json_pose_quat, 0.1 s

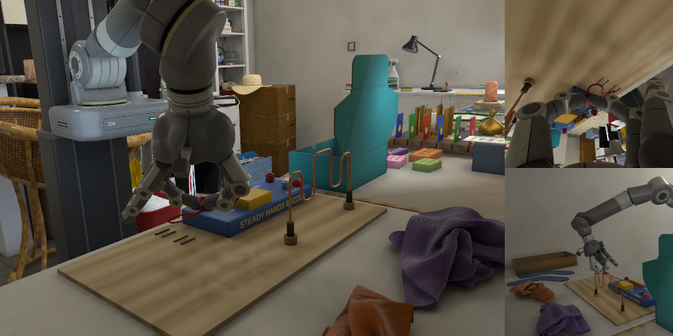R 661 -138 880, -28 23 -93, -76 -64 7, 4, tips 0 -17 158, 30 108 171, 0 11 160, -30 107 171. Base. Camera 1173 -512 1098, -70 67 -25, 69 72 -3
{"arm": {"position": [0.661, -0.138, 0.880], "rotation": [0.045, -0.889, 0.420, 0.177], "gripper": 0.004, "thumb": [0.000, -0.017, 0.158], "index": [0.030, 0.108, 0.171], "middle": [0.000, 0.011, 0.160], "ring": [-0.030, 0.107, 0.171]}, "base": [0.000, 0.000, 0.000]}

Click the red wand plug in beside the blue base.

{"arm": {"position": [0.656, -0.123, 0.903], "rotation": [0.006, -0.950, 0.266, 0.162], "gripper": 0.000, "thumb": [0.000, -0.005, 0.151], "index": [0.030, 0.107, 0.171], "middle": [0.000, -0.007, 0.148]}}
